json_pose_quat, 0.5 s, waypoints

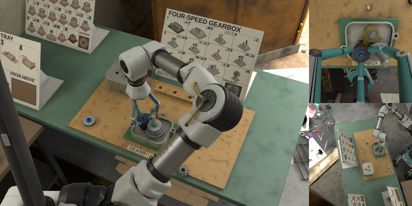R 522 -238 111, 0 -1 -100, -82 -58 1, 37, tips 0 -24 199, 21 13 199, -22 14 199. Base. Camera -278 -378 1157, 64 7 -77, 3 -100 -7
{"arm": {"position": [0.522, -0.238, 0.111], "rotation": [0.003, 0.888, -0.460, 0.000], "gripper": 0.037, "thumb": [0.000, -0.024, 0.199], "index": [0.021, 0.013, 0.199], "middle": [-0.022, 0.014, 0.199]}, "base": [0.000, 0.000, 0.000]}

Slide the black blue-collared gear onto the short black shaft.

{"arm": {"position": [0.522, -0.237, 0.120], "gripper": 0.042, "thumb": [0.000, -0.026, 0.199], "index": [0.023, 0.014, 0.199], "middle": [-0.024, 0.015, 0.199]}}
